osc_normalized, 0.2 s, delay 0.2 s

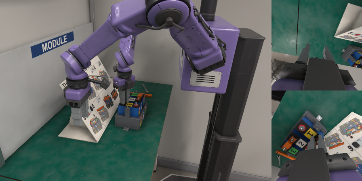R 374 42 935, 0 0 -100, 64 76 0, 13. L 467 337 1013, 0 0 -100, -3 -100 0, 46. Base. Camera 195 943 1435, 12 -89 -44, -99 -15 3

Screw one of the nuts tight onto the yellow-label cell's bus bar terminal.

[0.002, 0.004, -0.002, -0.001, 0.000, -0.112, 0.85, 0.000, 0.000, 0.000, 0.000, 0.000, 0.000, 0.03, 0.000, 0.000, 0.000]
